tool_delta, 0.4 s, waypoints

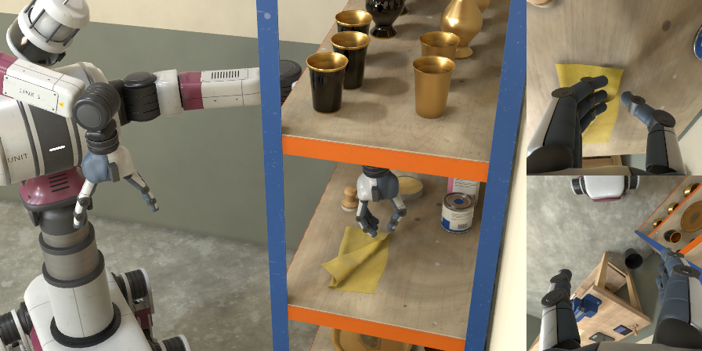R -334 936 1307, 0 100 0, 89 0 45, 126, tips 0 -75 145, 23 74 147, 0 74 147, -23 74 147. L 229 1145 1504, 12 99 -3, 97 -13 -21, 20, tips 0 20 145, 23 -18 146, 0 -18 147, -23 -18 147. Camera 1194, -2 55 83, 100 4 0

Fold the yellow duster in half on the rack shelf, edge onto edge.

R500500500 L499487488503503448501t500500500i500500500r500500500
